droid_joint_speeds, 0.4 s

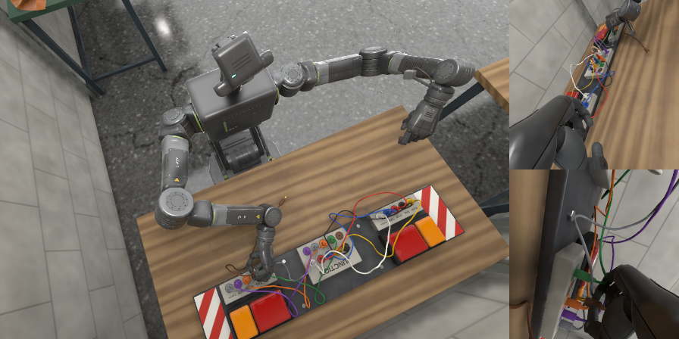R joints 118 17 -125 96 36 -93 46, 630 -192 917, 30 -89 -35, 95 30 3, 1, tips 17 35 106, 18 56 108, 7 46 62, -10 44 55, -22 42 50. L joints 84 82 -37 87 110 -98 -33, 419 473 1041, 0 0 -100, -70 71 0, 15, tips 17 -25 106, 17 -68 108, 6 -43 75, -10 -40 66, -21 -39 60. Torso joints 182. Base. Camera 555 -112 1781, -30 9 -95, 41 91 -4

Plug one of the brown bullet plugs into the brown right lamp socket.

[-0.04, -0.05, -0.07, -0.06, -0.04, 0.02, 0.10, 1.00, 0.003, 0.020, -0.020, 0.004, -0.017, -0.020, 0.000, 0.000, 0.003, 0.001, 0.001, 0.003, -0.001, 0.001, 0.002, 0.00, 0.00, 0.00, 0.00, 0.00, 0.00, 0.00, 0.84, 0.000, 0.000, 0.000, 0.000, 0.000, 0.000, 0.000, 0.000, 0.000, 0.000, 0.000, 0.000, 0.000, 0.000, 0.000, 0.001, 0.000, 0.000, 0.000]
